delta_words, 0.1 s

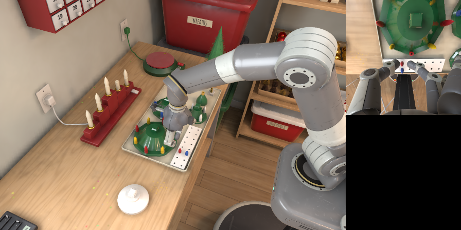R 32 812 657, -1 100 0, 44 1 90, 18, tips 0 -21 175, 30 125 157, 0 20 178, -30 121 161. Camera 896, 2 72 70, 100 -3 0

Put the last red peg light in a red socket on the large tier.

R right 20 down 27 near 12 tipaway 0 close 1t500501500i500499500m500500500r500505496
